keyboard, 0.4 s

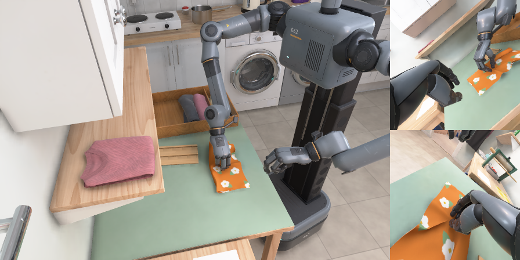R 83 863 799, -1 100 0, 15 0 -99, 5, tips 17 38 122, 25 59 124, 6 60 124, -13 40 62. L 243 746 658, -43 90 0, 90 43 1, 18, tips 17 -29 123, 25 -64 125, 6 -64 124, -13 -40 66. Base. Camera 1699, -3 64 77, 100 5 0

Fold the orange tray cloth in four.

R> s1 x5 thumb 2 15 -4 index 0 -7 -2 middle 0 -7 -2 ring 0 0 -4
